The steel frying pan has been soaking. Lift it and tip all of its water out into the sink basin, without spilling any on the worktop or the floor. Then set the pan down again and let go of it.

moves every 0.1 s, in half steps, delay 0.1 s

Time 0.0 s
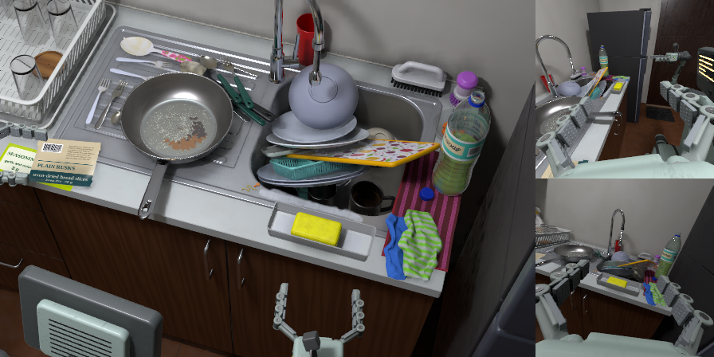C556 R527826407510507599599503490116e551900333 L394816476599508488490478403116e310888453

hold
R501502506500498500500
R501508513500494500500
R503518528502488501500
R504528545503480499500
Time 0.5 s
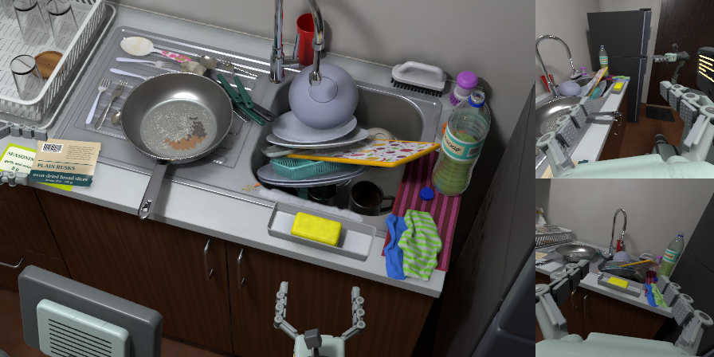C556 R527827409507507600600503493116e551901334 L394816476599508488490478403116e310888453

R503538562504472501500
R502544570503468502500
R500548577501466503500
R496548579501464503500
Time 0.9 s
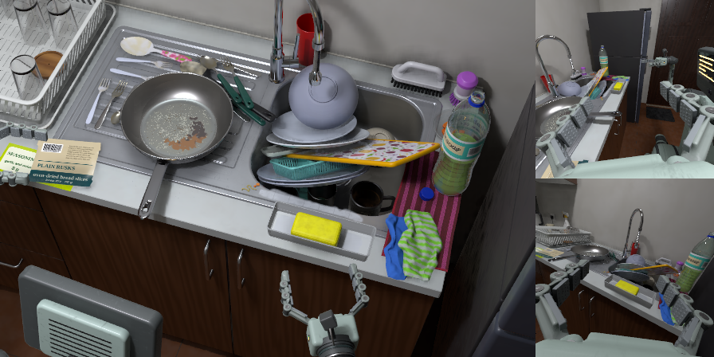C556 R528837425481505598598504518116e547914338 L394816476599508488490478403116e310888453

R492548581501466503500
R487548582499466504500
R477548583495468504500
R468546582492470502500
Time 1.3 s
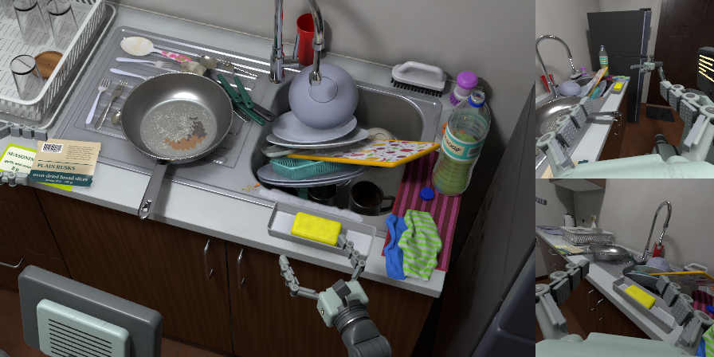C556 R525846441459505591591507541116e546916341 L394816476599508488490478403116e310888453

R456540578487476501500
R444536574486484500500
R431528565482492498500
R420520555480502494500e523436534
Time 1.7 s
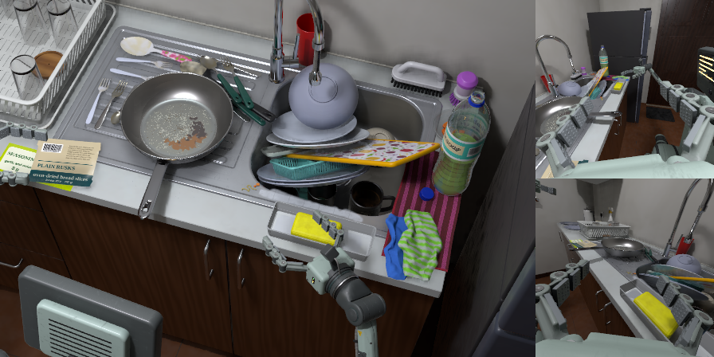C556 R512856460444515581583513554116e552904348 L394816476599509488490478403116e310887453

R414512544478510493500e518444545
R412506535478516493500e511456567
R411504533479522491500e502466592
R410502532481526490500
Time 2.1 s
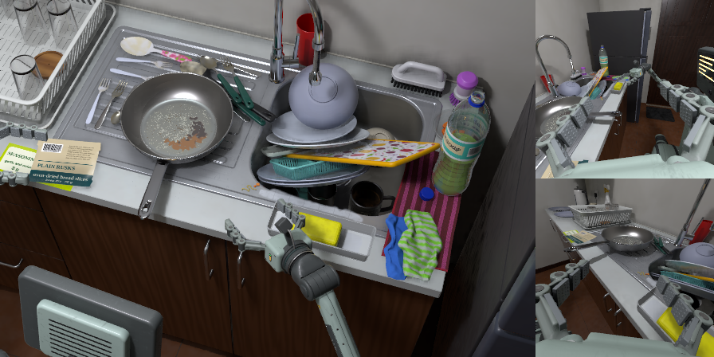C556 R496858469452530582588516545116e555896358 L394816476599509488490478403116e310887453

R413498531482528491493
R415496530482530491500
R418498530485530490486
R417500532485530490500
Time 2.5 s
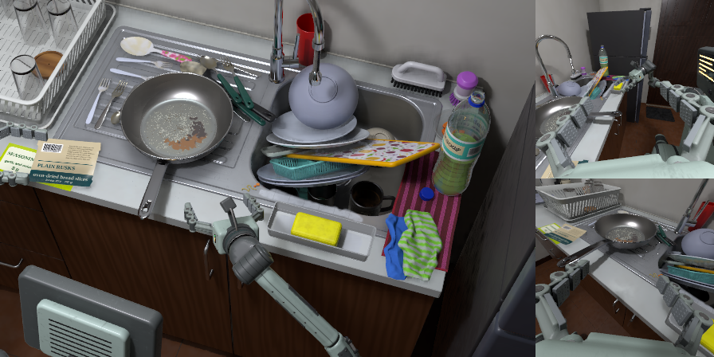C556 R474858477476546585597513520111e547884394 L394816476599509488490478403116e310887453

R419502535484530492483
R419504540484530492500
R418508544483528489490
R420510548483526489500e404414573
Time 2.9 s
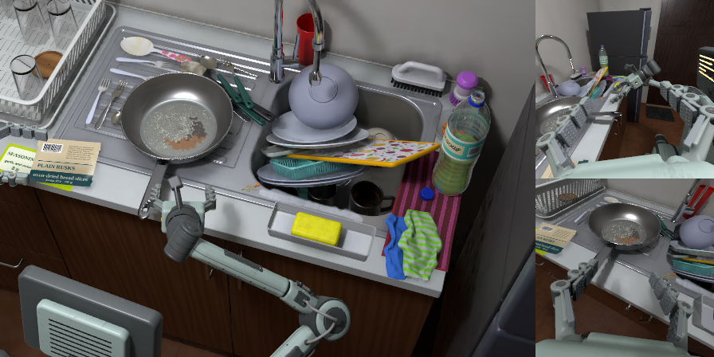C556 R456860486499558581600507496089e527869419 L394816476599509488490478403116e310887453

R430512548487524491500e419404543
R445510540490520493500e431424529
R460508531492512497500e447450518
R476506522496506499500e470466506
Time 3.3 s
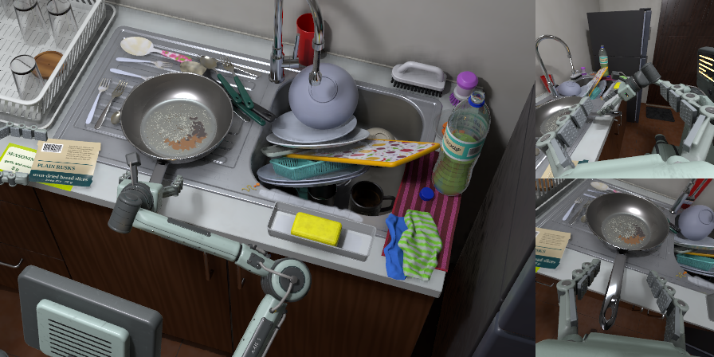C556 R444862494514564575598501481087e513855426 L394816476599508488490478403116e310887453

R488504511497502501500e486480500
R495500504e496494499
hold
hold
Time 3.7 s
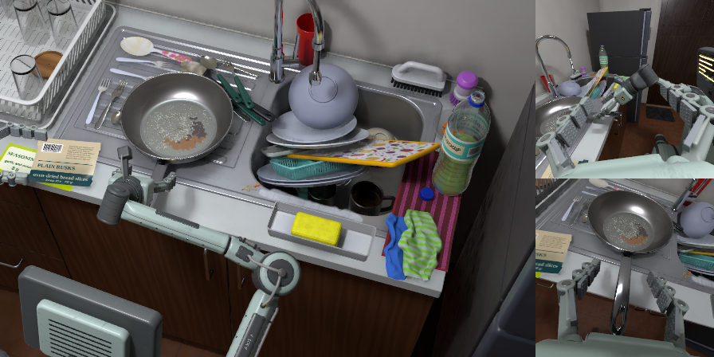C556 R441862496516566574598500479087e509850427 L394816476599508488490478403116e310888453

hold
hold
R505514511503500499491
R508528520504500498481
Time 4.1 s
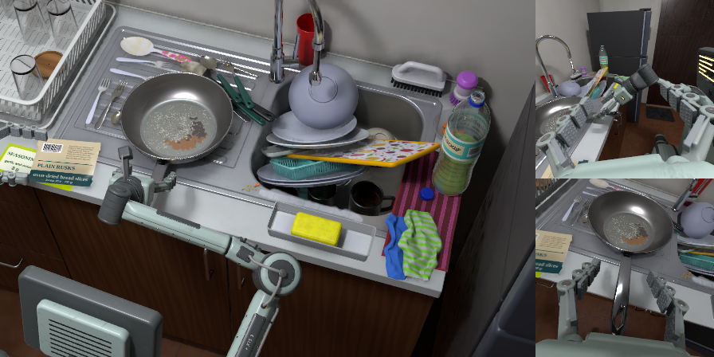C556 R442862496516565574598500479087e509850427 L394816476599508488490478403116e310888453

R513546530506498499500
R514554538507498500472
R514554538
R510546533503500499468
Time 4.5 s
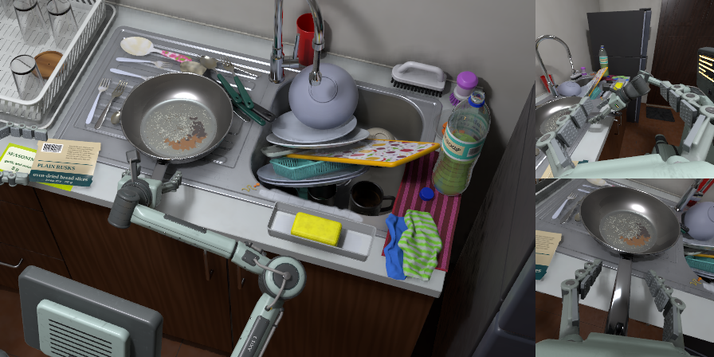C556 R444873504516562577598500480077e511856428 L394816476599508488490478403116e310888453

R506532523
R503518514
R501510506
R501502503
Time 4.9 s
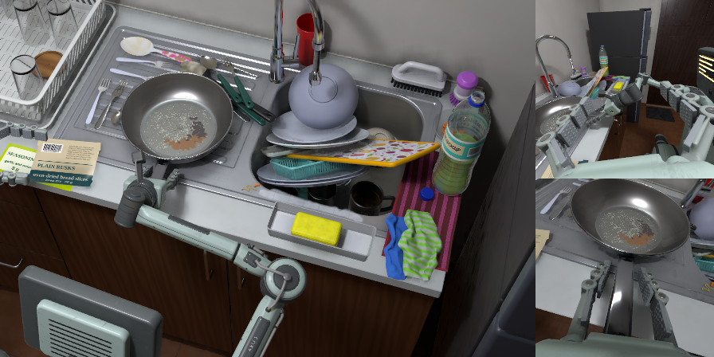C556 R446879508516562577598500480050e512860428 L394816476599508488490478403116e310888453

R501502503500500500460
R502502501500500500460
R500502500501500498460
R500500500501500498467
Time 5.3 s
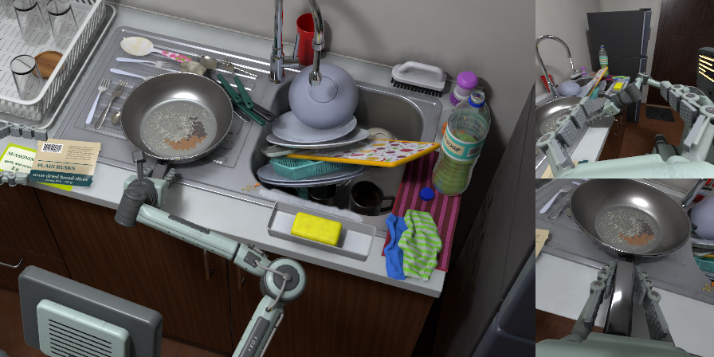C556 R446879508516562577598500480025e512860428 L394816476599508488490478403116e310888453

hold
hold
hold
hold
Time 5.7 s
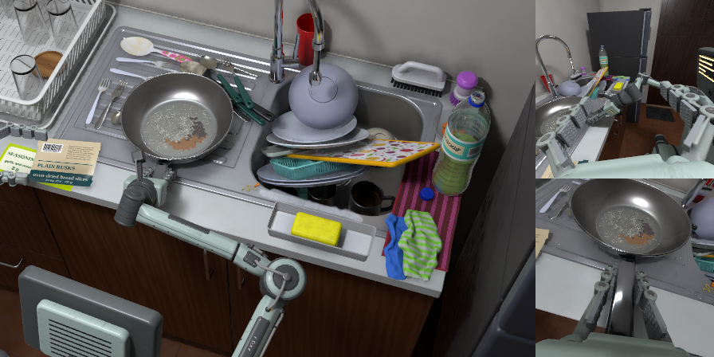C556 R446879508516562577598500480023e512860428 L394816476599508488490478403116e310888453

hold
hold
R500494500504500501500
R502486501506500499500
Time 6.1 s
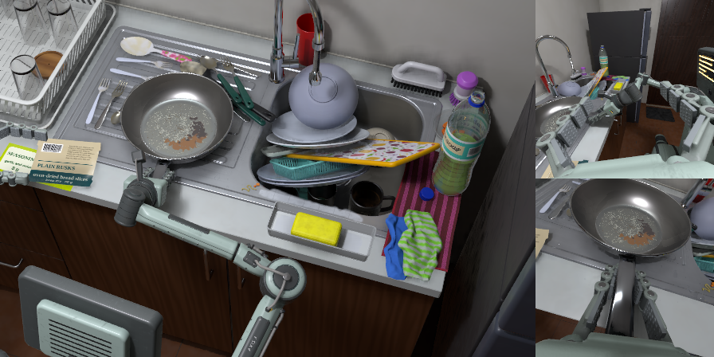C556 R446879508516562577598500480021e512860428 L394816476599508488490478403116e310888453

R502466501508500498500
R502442497513502499500
R507418490517504497500
R516406479516506498500
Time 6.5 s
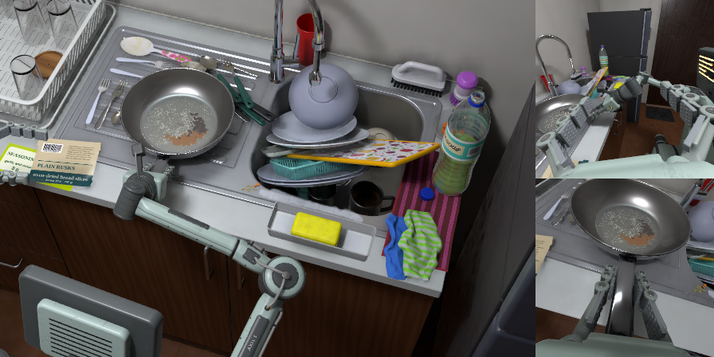C556 R447870507517562577598500479020e511855428 L394816476599508488490478403116e310888453

R535414465513510502500
R550428454514516504500
R560444449509520511500
R566454447506520516500e547474457
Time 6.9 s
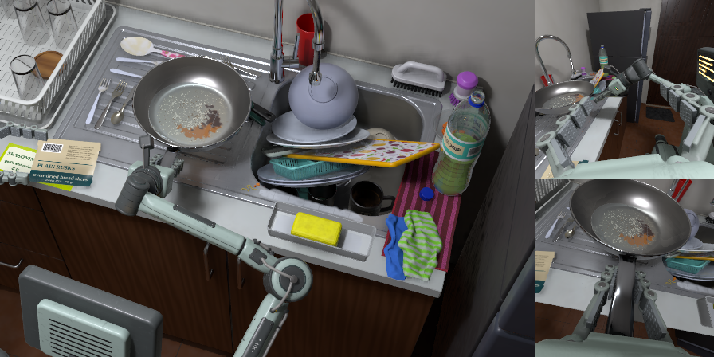C556 R456854498521562575595506468020e516849422 L394816476599508488490478403116e310888453

R569462454506520516500e551468448
R564466461506518513500e545468446
R550472471505514511500e536472452
R539476480506512509500e528484465
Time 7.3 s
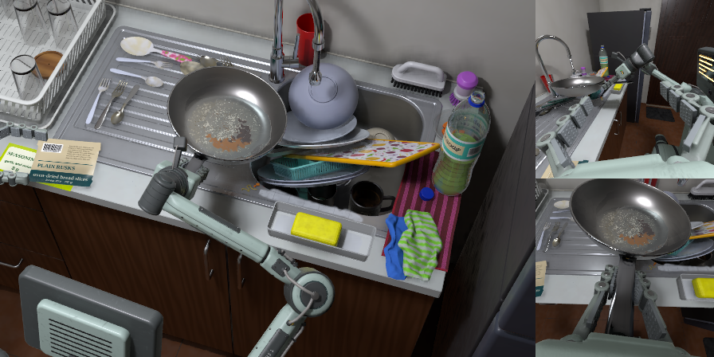C556 R470848490522569570588518455020e525842412 L394816476599508488490478403116e310888453

R528480487508508505500e519494479
R515486491507504500500e510498488
R505490496e504498493
Re503498495
